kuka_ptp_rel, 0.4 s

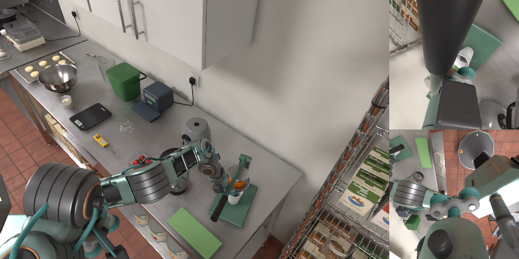R joints 168 8 57 67 -24 -108 108, 322 -3 705, -4 16 -99, -51 -85 -12, 40. L joints 125 -12 -51 96 -56 -4 -101, 627 373 231, 44 -6 -90, -84 34 -43, 40. Torso joints 789. Camera 485 -211 1181, 1 70 -71, 100 -2 0

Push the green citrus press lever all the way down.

R: PTP_REL {A1 -0.04, A2 -0.12, A3 0.08, A4 -0.12, A5 0.06, A6 -0.03, A7 0.00}
L: PTP_REL {A1 -2.86, A2 1.78, A3 0.20, A4 -7.67, A5 -2.16, A6 -10.92, A7 1.00}
